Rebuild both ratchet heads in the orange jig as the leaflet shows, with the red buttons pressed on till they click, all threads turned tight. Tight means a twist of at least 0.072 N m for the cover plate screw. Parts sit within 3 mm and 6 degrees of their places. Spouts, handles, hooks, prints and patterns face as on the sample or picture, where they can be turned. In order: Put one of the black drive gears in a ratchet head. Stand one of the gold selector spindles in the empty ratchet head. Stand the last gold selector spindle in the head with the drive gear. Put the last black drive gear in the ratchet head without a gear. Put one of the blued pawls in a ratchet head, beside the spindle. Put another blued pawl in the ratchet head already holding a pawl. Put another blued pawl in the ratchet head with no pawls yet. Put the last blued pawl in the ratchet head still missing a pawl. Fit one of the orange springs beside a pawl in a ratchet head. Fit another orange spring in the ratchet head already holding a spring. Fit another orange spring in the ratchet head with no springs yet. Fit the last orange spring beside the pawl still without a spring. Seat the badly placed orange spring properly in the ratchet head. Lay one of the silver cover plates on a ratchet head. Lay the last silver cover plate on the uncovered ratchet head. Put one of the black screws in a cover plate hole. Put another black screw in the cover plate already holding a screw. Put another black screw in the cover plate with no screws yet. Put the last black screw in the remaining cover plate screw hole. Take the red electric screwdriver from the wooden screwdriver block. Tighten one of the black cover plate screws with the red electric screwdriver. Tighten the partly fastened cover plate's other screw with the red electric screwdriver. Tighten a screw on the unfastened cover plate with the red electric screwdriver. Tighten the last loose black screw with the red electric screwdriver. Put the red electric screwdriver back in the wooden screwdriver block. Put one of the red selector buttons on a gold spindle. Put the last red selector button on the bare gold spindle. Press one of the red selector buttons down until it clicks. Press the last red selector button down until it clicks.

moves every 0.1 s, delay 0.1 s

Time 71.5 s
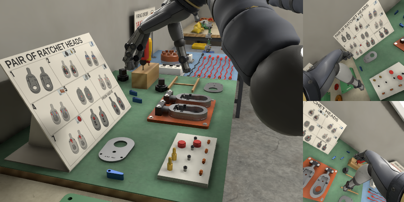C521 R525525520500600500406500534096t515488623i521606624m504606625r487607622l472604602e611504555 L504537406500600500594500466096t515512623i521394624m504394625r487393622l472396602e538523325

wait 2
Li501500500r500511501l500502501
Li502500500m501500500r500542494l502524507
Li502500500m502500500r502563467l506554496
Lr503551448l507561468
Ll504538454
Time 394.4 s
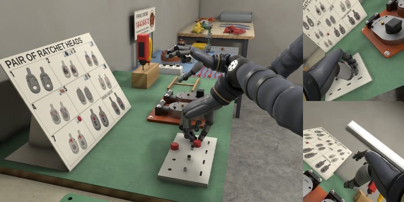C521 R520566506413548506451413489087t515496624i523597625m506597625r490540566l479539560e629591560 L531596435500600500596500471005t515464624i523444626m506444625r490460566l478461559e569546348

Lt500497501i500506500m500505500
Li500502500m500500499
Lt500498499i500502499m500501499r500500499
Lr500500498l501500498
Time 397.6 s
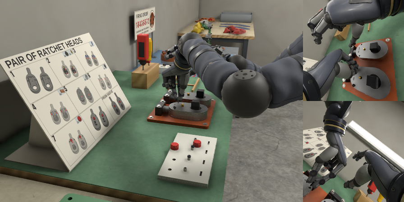C521 R520566506413548506451413489087t515496624i523597625m506597625r490540566l479539560e629591560 L523587489500600500532500405000t515462624i524448626m507448626r490460563l479460557e546548388

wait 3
L500500499
L500502499
L500503500
L500503500
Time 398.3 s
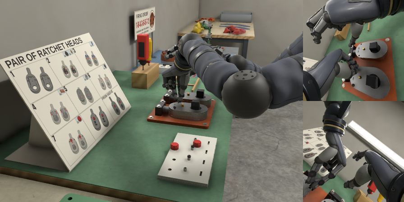C521 R520566506413548506451413489087t515496624i523597625m506597625r490540566l479539560e629591560 L523587489500600500532500405000t515462624i524448626m507448626r490460563l479460557e546548388

L500503500
hold
hold
hold
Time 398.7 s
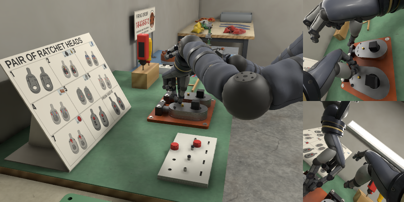C521 R520566506413548506451413489087t515496624i523597625m506597625r490540566l479539560e629591560 L523588489500600500532500405000t515461624i524449625m507449625r490460563l479460557e546548388

Lt500498500r500499499
hold
L500498500
hold
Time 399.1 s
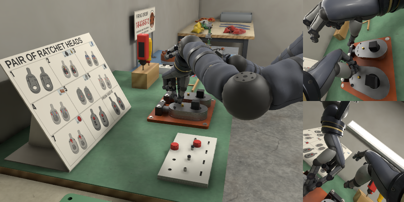C521 R520566506413548506451413489087t515496624i523597625m506597625r490540566l479539560e629591560 L523588489500600500532500405000t515460624i524450625m507449625r490459562l479460557e546548388

L500497500
L500497500
L500497501
L500498501
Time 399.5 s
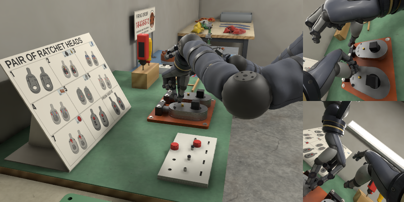C521 R520566506413548506451413489087t515496624i523597625m506597625r490540566l479539560e629591560 L523587489500600500532500405000t515460624i524450625m507449625r490459562l479460557e546548388

L500498501
L500498500
hold
L500499500
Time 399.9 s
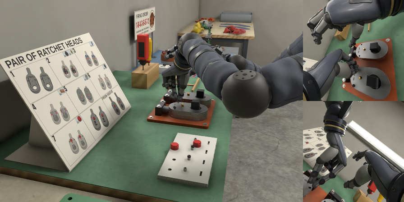C521 R520566506413548506451413489087t515496624i523597625m506597625r490540566l479539560e629591560 L523586489500600500532500405000t515460624i524450625m507449625r490459562l479460557e546548388

hold
hold
L500501500
L500503500
L501505500
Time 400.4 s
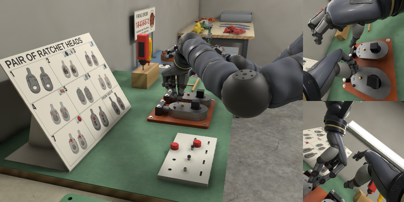C521 R520566506413548506451413489087t515496624i523597625m506597625r490540566l479539560e629591560 L523587489500600500532500405000t515460624i524450625m507449625r490459562l479460557e546548388

L501505500
L501504500
L500503499
hold
